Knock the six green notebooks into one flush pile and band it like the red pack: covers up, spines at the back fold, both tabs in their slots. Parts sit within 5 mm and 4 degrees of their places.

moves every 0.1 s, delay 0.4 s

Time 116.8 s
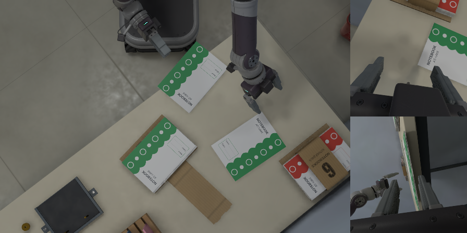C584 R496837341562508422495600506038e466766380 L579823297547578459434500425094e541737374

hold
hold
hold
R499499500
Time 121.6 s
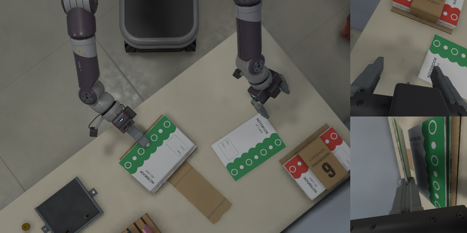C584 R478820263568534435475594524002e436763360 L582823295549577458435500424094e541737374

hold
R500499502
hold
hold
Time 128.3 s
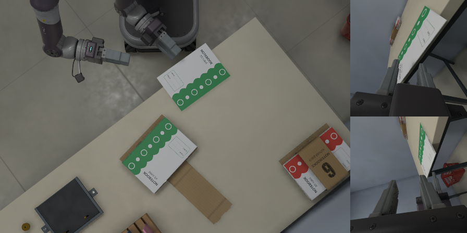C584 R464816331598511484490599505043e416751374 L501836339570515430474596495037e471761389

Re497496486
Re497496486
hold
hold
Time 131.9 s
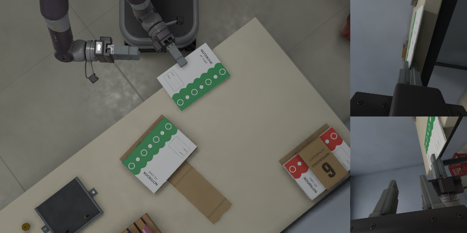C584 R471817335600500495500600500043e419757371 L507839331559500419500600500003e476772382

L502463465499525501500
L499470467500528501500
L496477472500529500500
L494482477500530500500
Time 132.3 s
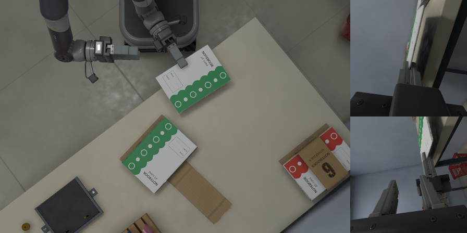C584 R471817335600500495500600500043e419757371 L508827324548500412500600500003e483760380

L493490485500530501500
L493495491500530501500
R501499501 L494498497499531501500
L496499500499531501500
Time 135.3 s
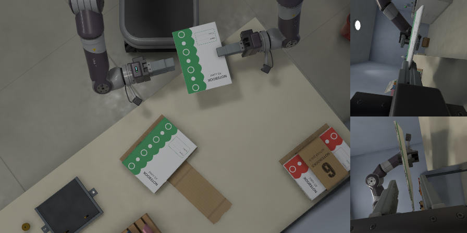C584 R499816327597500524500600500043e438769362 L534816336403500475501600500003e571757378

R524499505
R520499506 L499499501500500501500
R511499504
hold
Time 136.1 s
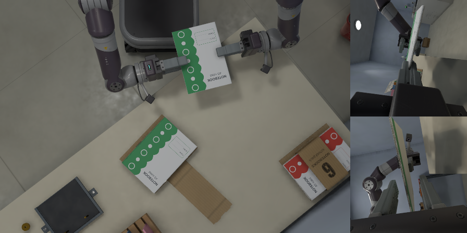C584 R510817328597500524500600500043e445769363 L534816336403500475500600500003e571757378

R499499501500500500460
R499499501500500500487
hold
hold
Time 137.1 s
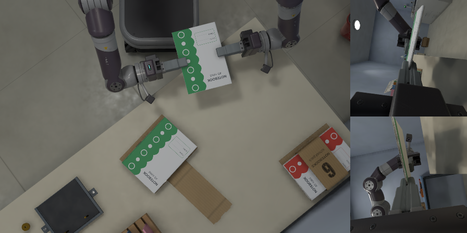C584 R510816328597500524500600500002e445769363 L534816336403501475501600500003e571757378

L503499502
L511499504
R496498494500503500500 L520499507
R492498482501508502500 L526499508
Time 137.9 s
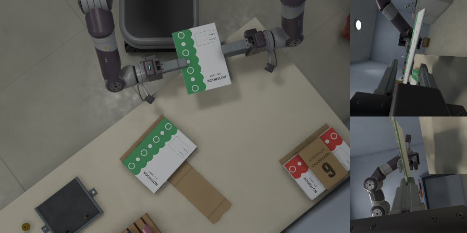C584 R509816326598501521499600500002e443769363 L540816337403500475500600500042e575758381

R469497437502530510500 L499499501
R469498437502530511500
R468500438502529511500
R468503439502527510500
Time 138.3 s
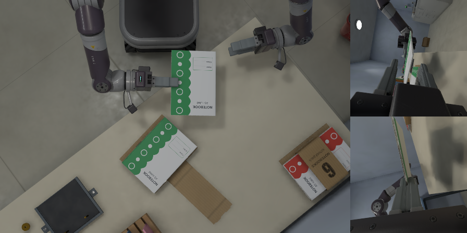C584 R499816305598513488488599506002e437763363 L544816338403500475500600500042e577759382

R470506445502523508500
R476508458501518505500
R485505474500511503500
R493501490
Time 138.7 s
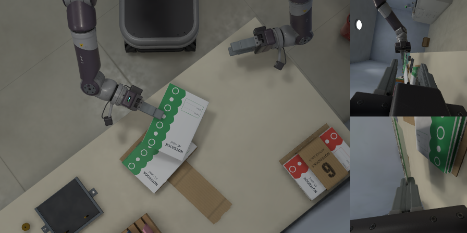C584 R487816278583528451478596516002e436761363 L544816339403500475500600500042e577759382

hold
R499499501500501500500
hold
hold
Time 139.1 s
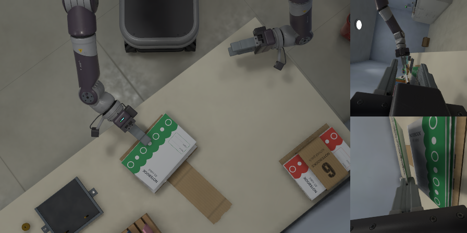C584 R479819263569534436475594523002e436765361 L544816338403500475500600500042e577759382

R502504500 L493493487497495500460
R504509500 L486485473493489499460
R503510500499501500500 L479479459490484499476
R501506500 L476475451489480499500
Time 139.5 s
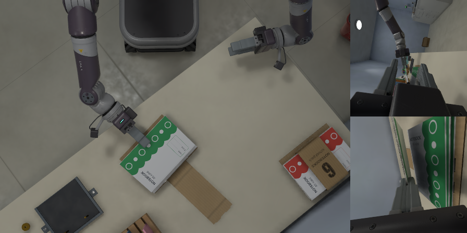C584 R478819263568534435475594524002e436765361 L544816338403500475500600500042e577759382

L475473447488478500500
R499500501500500500528 L475473447487477500500
L475473447488476499500
R499500501 L476474448490475499500
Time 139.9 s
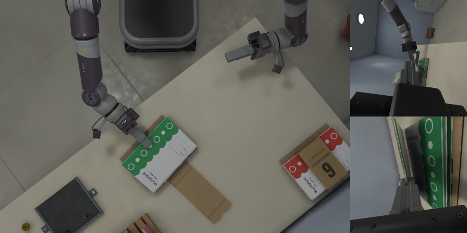C584 R480822262568534435475594524002e437769360 L538810325409497460501599490000e569753378

R499504502502500502500 L476476453494471498500
R499508503505500505500 L476481460499467498500
R499511503506500506500 L477486469504466499500
R498511503506500506500 L478492479507466499500
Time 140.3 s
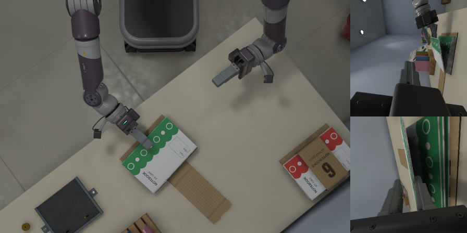C584 R480823262567534435475594524030e437769360 L528799303426488434508596473000e555747374

R496508504506500506500 L477503494513468500500
R493503507506500506500 L475514510519471501500
R491499509506500507500 L474524528524475502500
R490499511507500508500e500494500 L473531541526479503500e455477522
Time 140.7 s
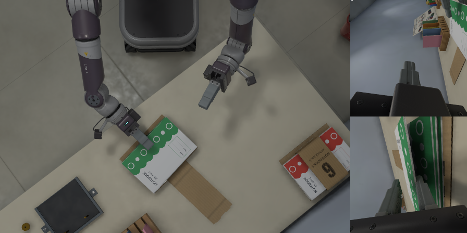C584 R480827262565543437469590530030e438769359 L518792287461489409520596479000e533738374

R488499514507500507500 L472533548527483504500
R484498518505500506470 L472531551526487505500
R479488526503500504500 L471529554524491505500
R474476534502502502500 L471525555522494506500
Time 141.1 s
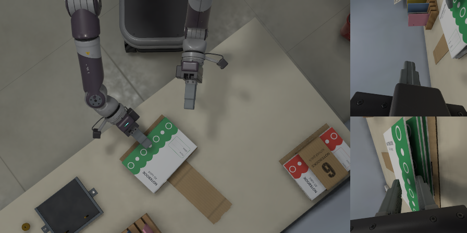C584 R477829264561554442461584538030e437765360 L507799292499515401520597515000e513728383

R467480542503506501500 L472524557520496507500
R462490547504510502500 L473523558520497508500
R459499548505513503500 L473523557520498507500
R458502548506514503500 L473522555520498507500
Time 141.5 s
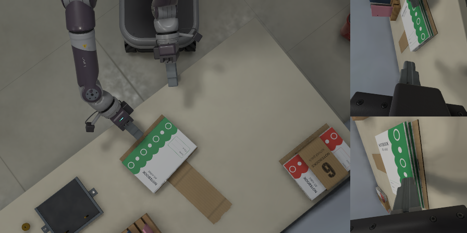C584 R469826273556562445456579543000e434752366 L495812313512549413508586550000e502721393

R458503548507515503500 L477518546516498506500
R457503548507515503500 L484513534512499505500
R457503549506515503500 L492507519507500503500
R458503549506515503500
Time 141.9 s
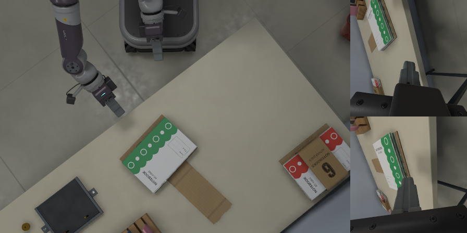C584 R453822292545566440462575554000e429736380 L484821337509571431498570572000e496718401

R458503549506515503500
R457503549506515503500
R457503549506515503500
R459503548506515503500
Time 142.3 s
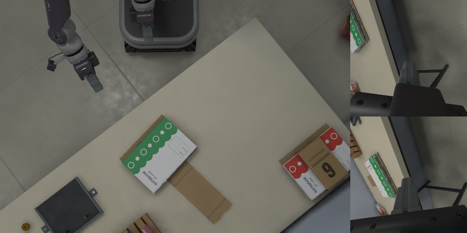C584 R434824312530573438473569567000e424728394 L477826348505581441493559580000e494717404

R466502540506512503500
R475502529504509502500
R487501515502505501500
R496500506
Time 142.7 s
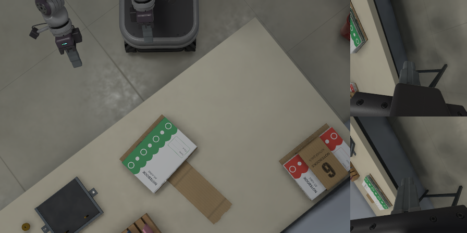C584 R418825329516577439484563576000e422724404 L478826348505581442493559581000e494717404

hold
hold
hold
hold
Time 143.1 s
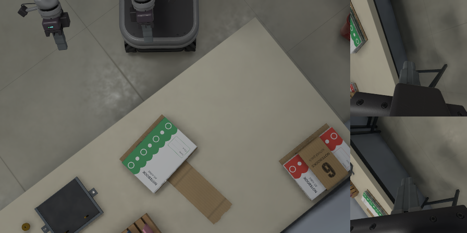C584 R407826342506581441493559580000e420722411 L478826348505581442493559581000e494717404

R502499501
R503499501 L502500501
hold
L502499501
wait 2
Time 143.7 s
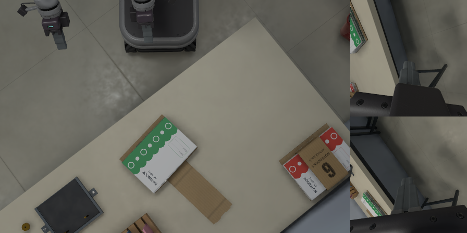C584 R407826342506581442493559581000e421722411 L478826348505581442493559581000e494717404

R501497501 L501498501
R501493501e500493499 L501493501e500494500
R501486501e500487499 L501487501e500487499
R501480501e500481499 L501480501e499481499
R500475501e500477500 L501475501e501477501
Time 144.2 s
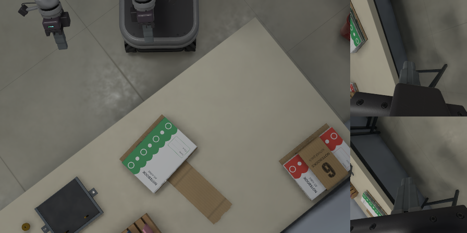C584 R408826342506581442493559581000e421721411 L478826348505581442493559581000e495717404

R500471501e501473501 L500471501e503474503
R501472501e501474501 L500472501e502475502
R501475501e500476500 L501475501e500476500
R501476501e500477499 L501477501e500477499
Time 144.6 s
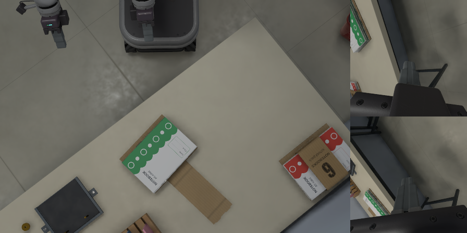C584 R408819342506581442493559581000e421714411 L478820348505581442493559581000e495709404

R501477501e500477500 L501477500e500477500
R501478501e500478500 L501477501e500478500
R501477501e500478500 L501477501e500478500
R501477501e500478500 L501478501e499478499
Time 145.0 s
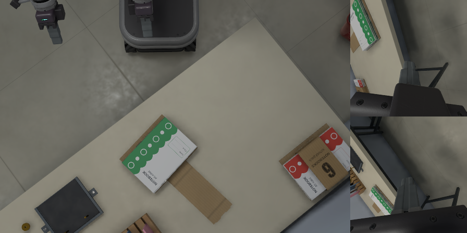C584 R408808342506581442493559581000e421703411 L478809348505581442493558581000e495699405

R501477501e500478499 L501478501e499478499
R501476500e500477500 L501477501e500477500
R501477500e500478500 L500477500e500478500
R501481501e500481499 L500480501e499480498
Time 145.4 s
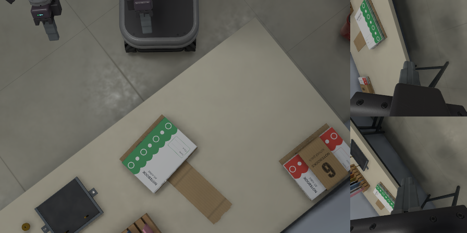C584 R408800342506581442493559581000e421696411 L478800348505581442493559581000e495692405

R501487501e499486498 L501486501e497485497
R500493501e500492498
Re500498500
hold
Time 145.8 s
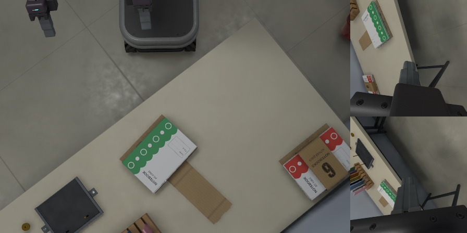C584 R408790342506581442493559581000e421685411 L478790348505581442493559581000e495680404

hold
hold
hold
B503497504
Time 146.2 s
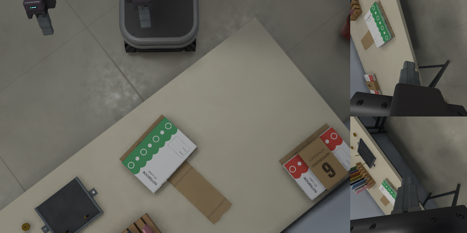C584 R407788342506581442493559581000e420683411 L478788348505581442493558581000e494679404

B509492512
B518486521
R499501498501500500500 B525480530
B532474538
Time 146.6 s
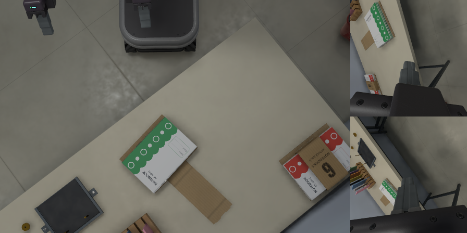C584 R408787341506581442493559581000e420683410 L478788348505581442493559581000e494678403

B538470546
B544466553
B549463558
B553460563
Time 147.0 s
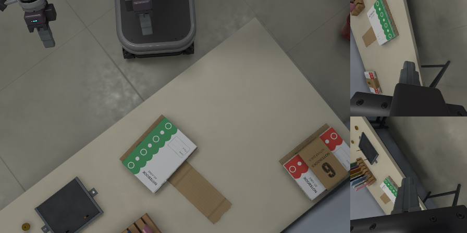C584 R410787326510581443486558580000e416683395 L479787339510581442486559580000e491678395

B555458565
B556457567
B557457568
B556459566
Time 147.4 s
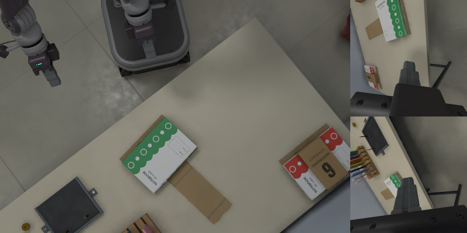C584 R417787295520581445473558577000e413683365 L484787319520581445473559576000e486678377

B554460564
B550462560
B546464556
B541468549
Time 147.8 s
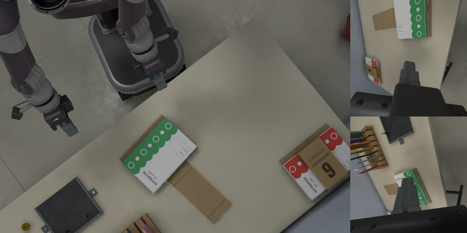C584 R433788261530581450459558570000e415683328 L493788297530581450459559570000e485678355

B535472542
B528478534
B521483526
B514489517
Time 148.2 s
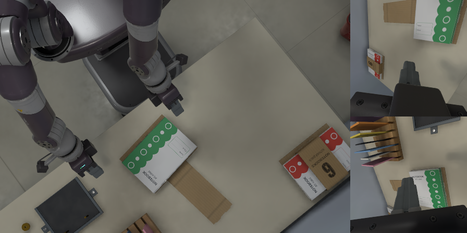C584 R451788235538581456447558562000e422683299 L505788281538581456448558562000e487678336

hold
hold
hold
hold
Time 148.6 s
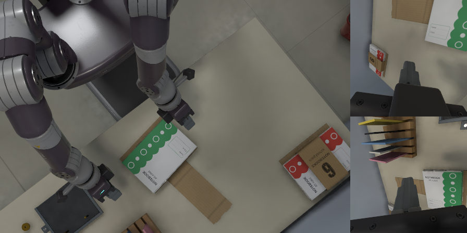C584 R462788224541582459443558558000e428683285 L512788274541581459443558558000e489678328

hold
hold
hold
hold
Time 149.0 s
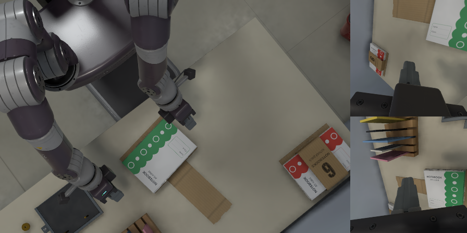C584 R462787224541581459443558557000e428683285 L512787275542581459443559557000e489678327

hold
R502514503 L501515503
R505532502500499500500 L503532503
R508548502 L505548502500499500500
